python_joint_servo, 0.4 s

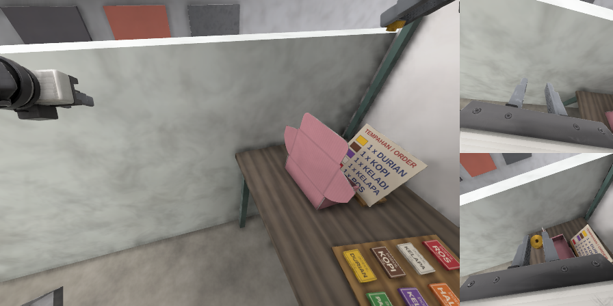R joints 0 127 28 116 -77 48 41, 474 -269 578, 81 11 -58, 14 -99 0, 23. L joints 114 80 -98 130 -125 73 65, 477 331 432, 80 14 -58, 17 -98 0, 36. Torso joints 482. Base. Head 0 42. Camera 124 0 601, 74 0 -67, 0 -100 0
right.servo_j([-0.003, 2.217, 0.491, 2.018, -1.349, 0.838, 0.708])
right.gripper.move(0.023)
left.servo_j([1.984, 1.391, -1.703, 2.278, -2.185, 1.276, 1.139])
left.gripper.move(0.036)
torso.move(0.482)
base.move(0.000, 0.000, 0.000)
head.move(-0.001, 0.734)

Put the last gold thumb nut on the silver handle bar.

right.servo_j([-0.002, 2.216, 0.491, 2.016, -1.347, 0.841, 0.703])
right.gripper.move(0.000)
left.servo_j([1.984, 1.386, -1.701, 2.276, -2.184, 1.279, 1.141])
base.move(-0.047, 0.005, -0.213)
head.move(-0.004, 0.734)
